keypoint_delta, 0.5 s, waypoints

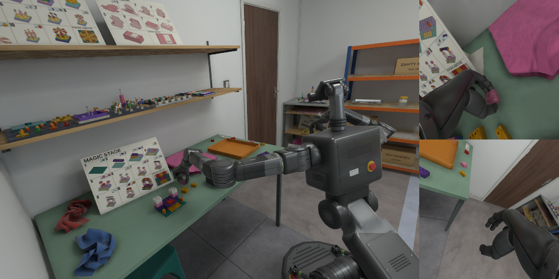R 698 515 1327, 0 100 0, -35 0 94, 44, tips 15 17 125, 24 76 125, 6 76 125, -10 40 66, -21 39 60. L -218 628 1055, 0 100 0, 83 0 -56, 29, tips 15 -21 125, 24 -65 126, 7 -66 126, -10 -40 66, -21 -39 60. Base. Camera 648, -3 34 94, 100 9 0

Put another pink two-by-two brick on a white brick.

R500500501501500494499501503t500500500i500500500m500500500r500501499l500500500 L499497499487500511517500492t503472492i498513496m499512495r500500495l501500497 B500500500
